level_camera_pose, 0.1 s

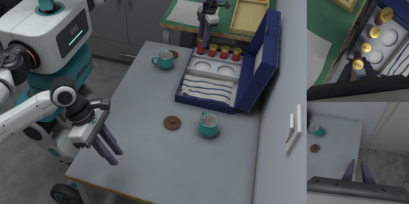R -121 725 476, 40 91 -13, -31 1 -95, 26. L 234 850 1235, -10 99 -3, 34 0 -94, 39. Base. Camera 945, -1 72 69, 100 1 0
R470681369540591487469501405026 L559713559490599497534500406039 B500500500

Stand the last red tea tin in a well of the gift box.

L559714559490599497534500406029
